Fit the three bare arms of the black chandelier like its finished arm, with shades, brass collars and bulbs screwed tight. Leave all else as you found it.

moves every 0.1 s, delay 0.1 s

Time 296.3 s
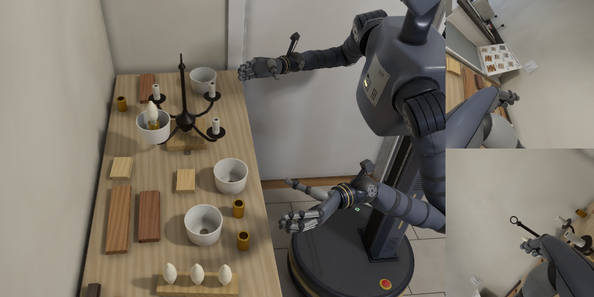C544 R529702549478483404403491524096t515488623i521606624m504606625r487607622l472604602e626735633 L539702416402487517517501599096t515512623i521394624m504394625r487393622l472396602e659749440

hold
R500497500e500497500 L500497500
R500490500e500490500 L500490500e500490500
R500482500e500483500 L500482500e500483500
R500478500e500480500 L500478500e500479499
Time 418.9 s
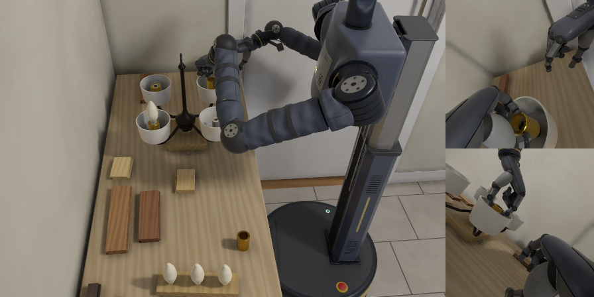C544 R507733604452585477423447464032t515514624i515579626m506544574r490540566l479539560e620731612 L490721565500600500555500416017t514475624i514431625m506455563r490457556l478458551e510700469

L500505500
L500505500
L500505500
L500504499
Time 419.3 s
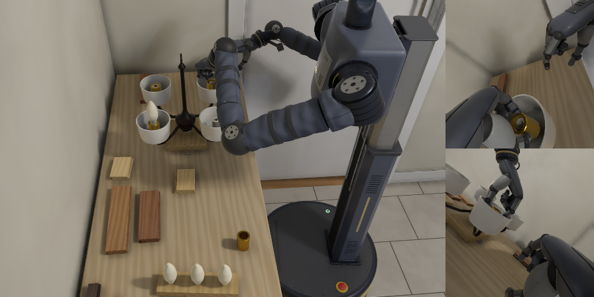C544 R507733604452585477423447464032t515514624i515579626m506544574r490540566l479539560e620731612 L490723565500600500555500416017t514476624i515432625m506455563r490457556l478458551e511701469

L500504499
L500504500
L500500500500500500500
hold
hold
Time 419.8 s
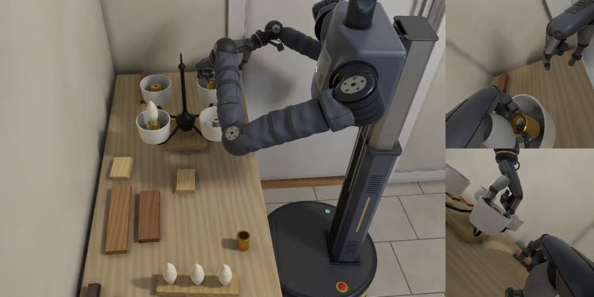C544 R507733604452585477423447464032t515514624i515579626m506544574r490540566l479539560e620731612 L490723565500600501555501416017t514476624i515432625m506455563r490457556l478458551e511701469

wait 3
Lt501486497i502513497m500500501r500500501l500500501
Lt500501500i500499500m500500502
Lt500505500i500495500m500500503r500501502l500501502
Lr500501502
Lm500500502r500501502l501501502
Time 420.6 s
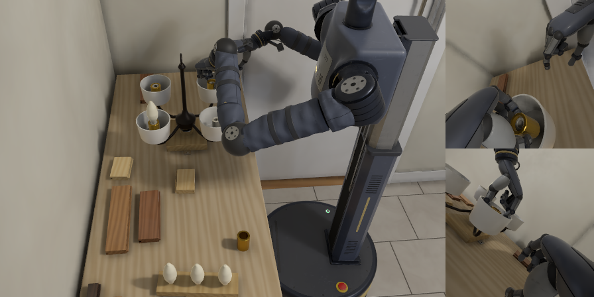C544 R507733604452585477423447464032t515514624i515579626m506544574r490540566l479539560e620731612 L490724565500600500555500416023t514479624i515428625m506455565r490457558l478459553e511701469

Lm500500502r500500502
Ll501500502
Lt500495499i500506499m500500502r500500501
Lt501486498i502514498r500500501
Lt502479496i503521496
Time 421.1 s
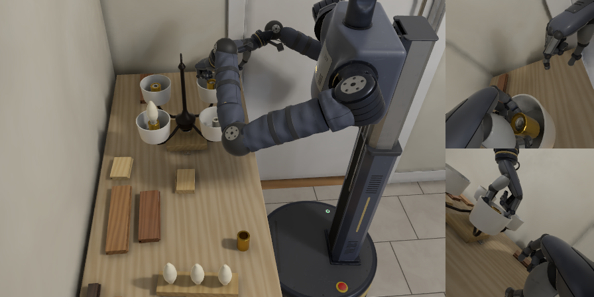C544 R507733604452585477423447464032t515514624i515579626m506544574r490540566l479539560e620731612 L490724565500600500555500416019t514477623i515431625m506455568r490458560l479459555e511701469

Lt497480495i503520495
Lt497480495i503520494r500500501
Lt497480495i504520494m500500501l500500501
Lt498479495
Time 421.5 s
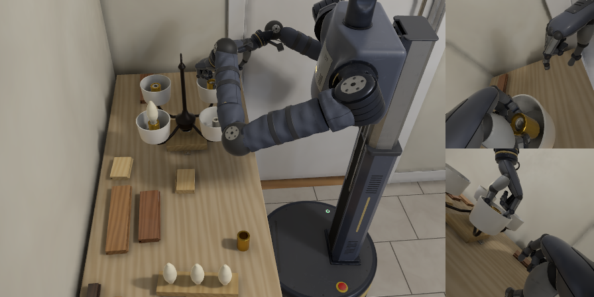C544 R507733604452585477423447464032t515514624i515579626m506544574r490540566l479539560e620731612 L490724565500600500555501416017t510475624i517432625m506455569r490458561l479459555e511701469

Lt499478495i504521493
Lt500477495i503521493
Lt501476496i503521494
Lt502475497i500522494
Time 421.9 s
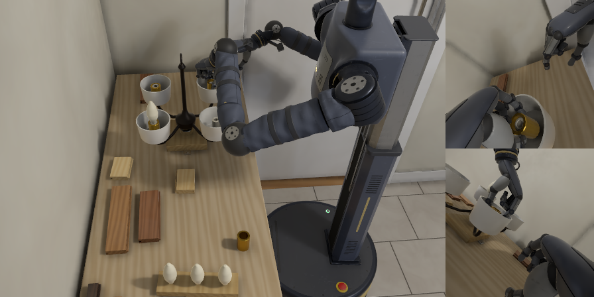C544 R507733604452585477423447464032t515514624i515579626m506544574r490540566l479539560e620731612 L490724565500600500555501416013t502473624i525435625m506455569r490458561l478459556e511701469

hold
Lt497496500i503503500
Lt496500500i504500500
Lt496501500i505498500
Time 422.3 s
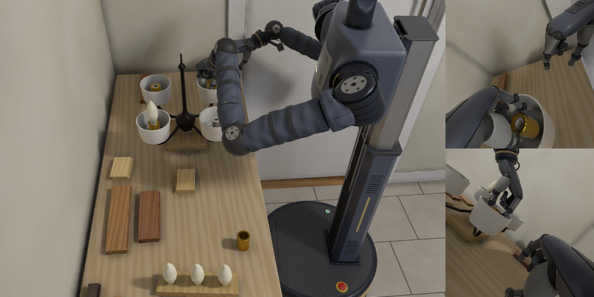C544 R507733604452585477423447464032t515514624i515579626m506544574r490540566l479539560e620731612 L490723565500600500555501416008t496470624i531438626m506455569r490458561l478459556e511701469

Lt500503500i501496500
Lt507507500i494492500
Lt515509500i486491500
Lt517508499i483493499
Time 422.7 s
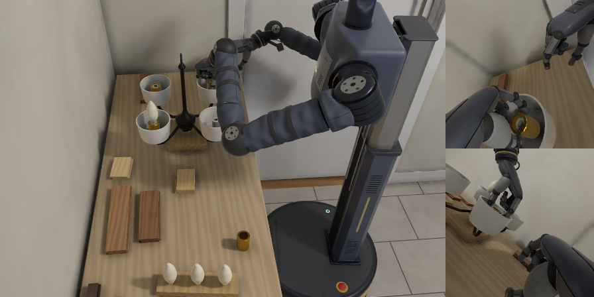C544 R507733604452585477423447464032t515514624i515579626m506544574r490540566l479539560e620731612 L490724565500600500555501416018t501475624i527430626m506455569r490458561l478459556e511701469

Lt513502499i488499499
Lt507492498i495509498
Lt503482496i500518496
Lt502479495i502520495
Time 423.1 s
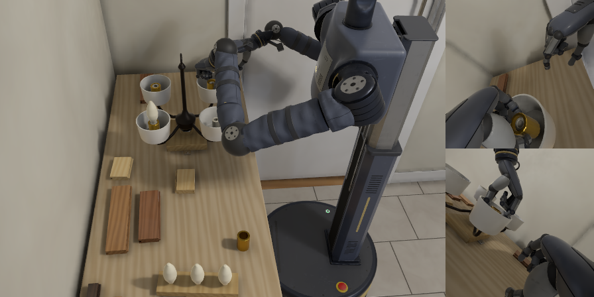C544 R507733604452585477423447464032t515514624i515579626m506544574r490540566l479539560e620731612 L490724565500600500555500416018t514476623i515431625m506455569r490458561l478459556e511701469

Lt498480495i504520495
Lt497480495
Li505520494
Lt499478495i504521493
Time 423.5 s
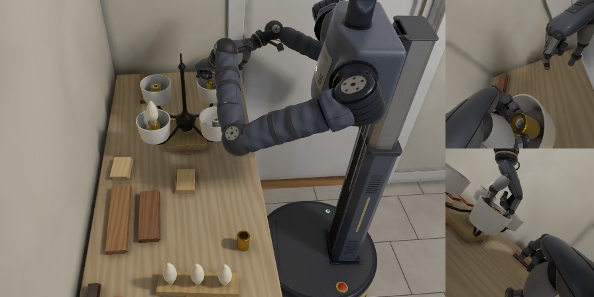C544 R507733604452585477423447464032t515514624i515579626m506544574r490540566l479539560e620731612 L490724565500600501555501416016t509475623i518432625m506455569r490458561l478459556e511701469

Lt500477495
Lt501476496i501521494
Lt503476497i500521494
Lt505476497i499521494
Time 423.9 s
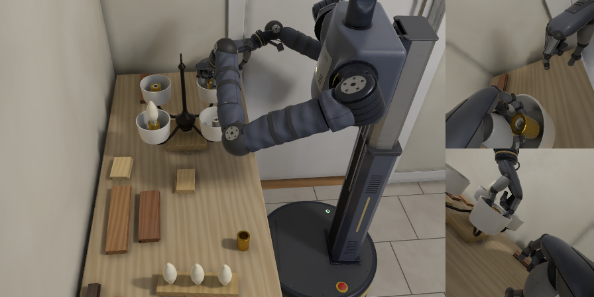C544 R507733604452585477423447464032t515514624i515579626m506544574r490540566l479539560e620731612 L491723565500600500555501416011t500471624i526436625m506455569r490458561l478459556e511701469

Li497520493
Lt497499500i504501500
Lt496502500i505498500
Lt497503500i502497500
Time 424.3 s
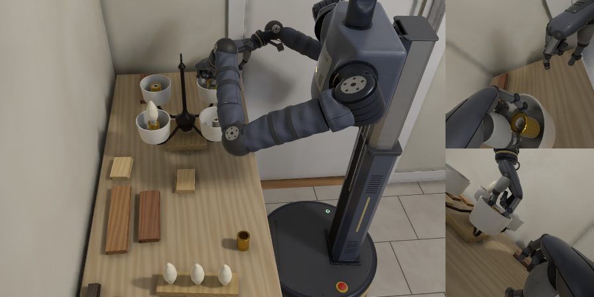C544 R507733604452585477423447464032t515514624i515579626m506544574r490540566l479539560e620731612 L490723565500600500555501416008t495469624i533438625m506455569r490458561l478459556e511701469

Lt504506500i497493500
Lt512509500i489491500
Lt517509500i484492500
Lt515505500i486496500
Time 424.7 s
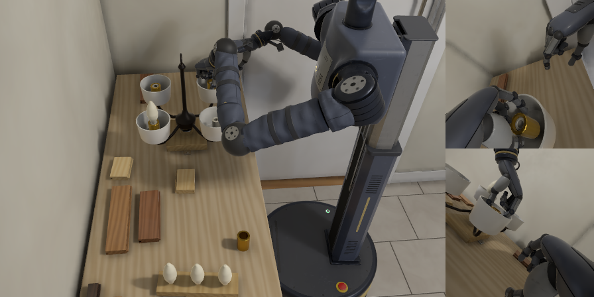C544 R507733604452585477423447464032t515514624i515579626m506544574r490540566l479539560e620731612 L490724565500600500555501416021t506477624i523429625m506455569r490458561l478459556e511701469

Lt508496499i492505499
Lt504485497i498515497
Lt503479495i502520495
Lt498480495i503520495
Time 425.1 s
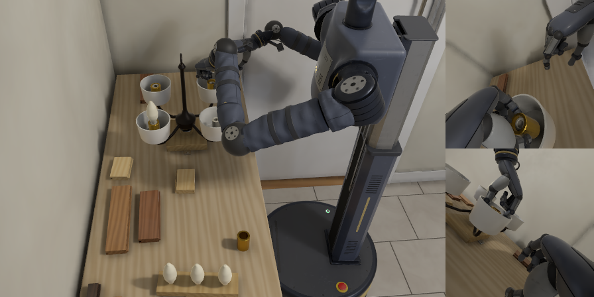C544 R507733604452585477423447464032t515514624i515579626m506544574r490540566l479539560e620731612 L490724565500600500555500416018t514476624i515431625m506455569r490458561l478459556e511701469

hold
Lt497479495i504520494
Lt498478495i504521494
Lt499477495i504521493
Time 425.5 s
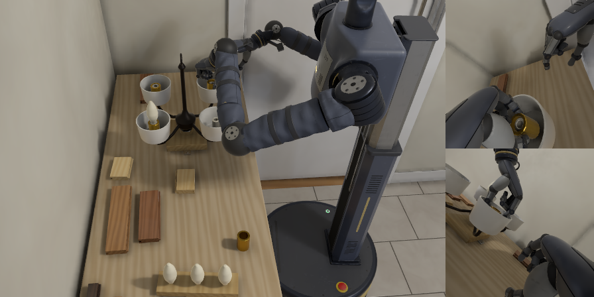C544 R507733604452585477423447464032t515514624i515579626m506544574r490540566l479539560e620731612 L490724566500600500555501416016t508475624i518432625m506455569r490458561l478459556e511701469

Lt501476495i504521493
Lt502476496i502521494
Lt504476497i499521494
Lt506477497i496520494
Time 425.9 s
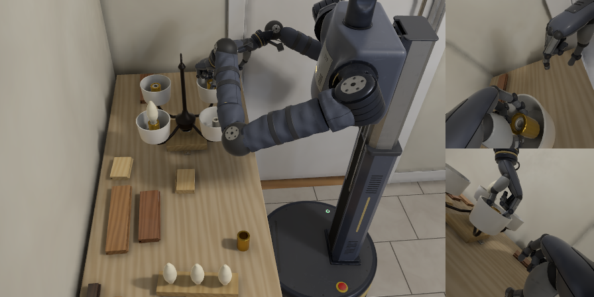C544 R507733604452585477423447464032t515514624i515579626m506544574r490540566l479539560e620731612 L490724565500600501555501416009t499470624i528437625m506455569r490458561l478459556e511701469

Lt497497500i503502500
Lt496501500i505499500
L499501500i504498500
Lt501504500i500495500
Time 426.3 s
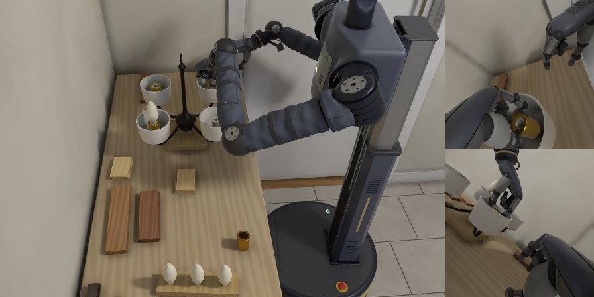C544 R507733604452585477423447464032t515514624i515579626m506544574r490540566l479539560e620731612 L490724565500600500555501416009t494470624i533437625m506455569r490458561l478459556e511701469

Lt508508500i492492500
Lt515510500i485491500
Lt517508500i484494500
Lt512500499i490501499
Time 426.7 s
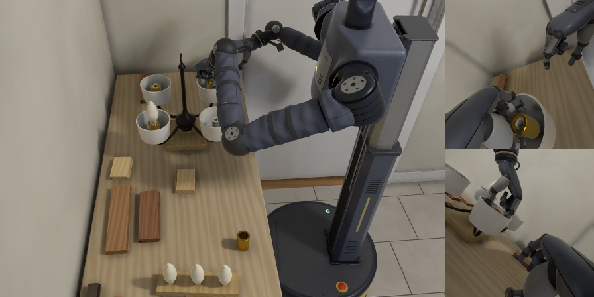C544 R507733604452585477423447464032t515514624i515579626m506544574r490540566l479539560e620731612 L490724565500600500555501416022t509479624i520428626m506455569r490458561l478459556e511701469

Lt506489498i496511498
Lt503480496i501519496
Lt498479495i503521495
Li503520494
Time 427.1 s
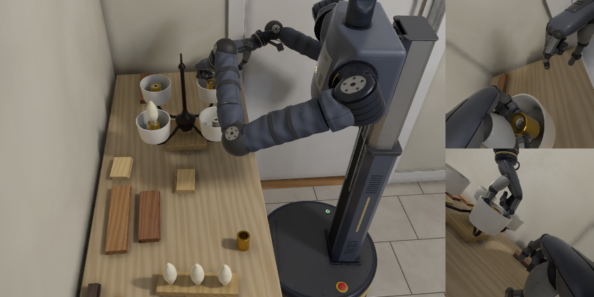C544 R507733604452585477423447464032t515514624i515579626m506544574r490540566l479539560e620731612 L490724565500600500555501416018t513476624i516431625m506455569r490458561l478459556e511701469

Lt498480495i504520494
Lt499479494i504521493
Lt499478495i504521493
Lt499476495i502521493
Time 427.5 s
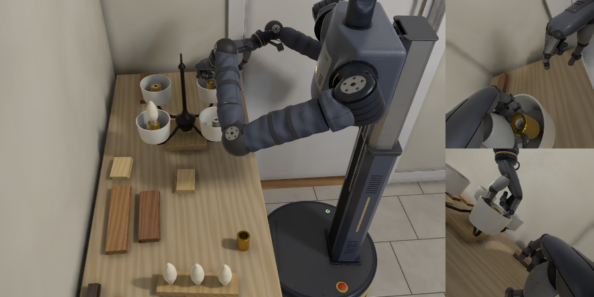C544 R507733604452585477423447464032t515514624i515579626m506544574r490540566l479539560e620731612 L490724565500600500555501416016t507475623i521433625m506455569r490458561l478459556e511701469

Lt501476496i501522494
Lt503476496
Lt506476497i498521494
Lt497496500i504503499
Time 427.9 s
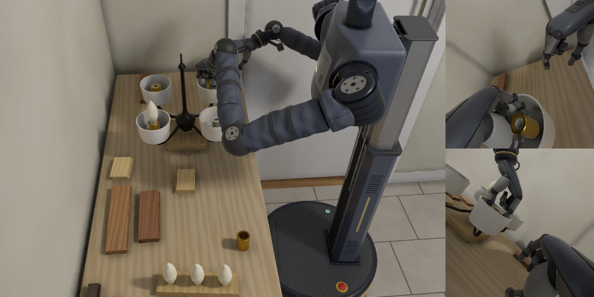C544 R507733604452585477423447464032t515514624i515579626m506544574r490540566l479539560e620731612 L490724565500600500555501416008t499470624i529437625m506455569r490458561l478459556e511701469

Lt496499500i504501499
Lt496502500i504498500
Lt498503500i501497500
Lt505507500i495493500
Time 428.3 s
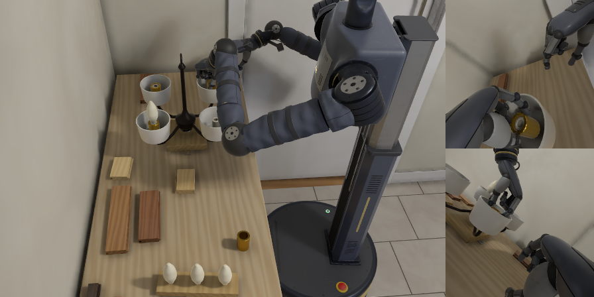C544 R507733604452585477423447464032t515514624i515579626m506544574r490540566l479539560e620731612 L490724565500600500555500416010t494470624i534437625m506455569r490458561l478459556e511701469

Lt513509500i487491500
Lt518508500i484492500
Lt514503500i487498500
Lt508494499i494507499
